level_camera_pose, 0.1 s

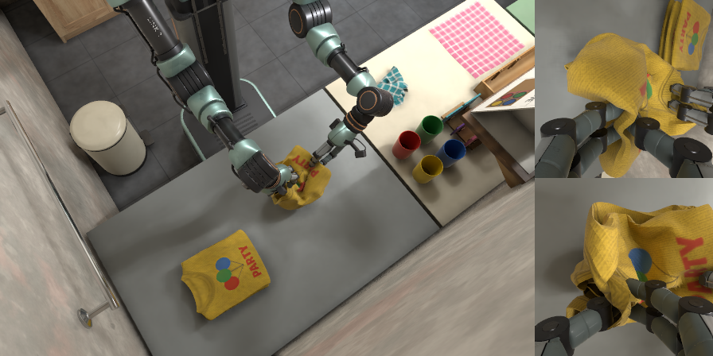R 56 1040 347, 29 94 20, 77 -35 53, 0, tips 0 -6 143, 12 7 145, -12 8 145. L 144 1039 412, -56 73 -39, -60 -68 -42, 0, tips 0 8 147, 12 -6 148, -12 -6 149. Base. Camera 1197, 1 94 33, 100 -1 0
R514760337529594520577465553000t500500500i500500500m500500500 L536760353444573461440432458000t500500500i500500500m500500500 B500500500

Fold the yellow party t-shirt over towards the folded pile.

R512759337527594519576467557000t500509495i500492496m500490496 L536758355443571457444429458000t500483492i500513494m500516493
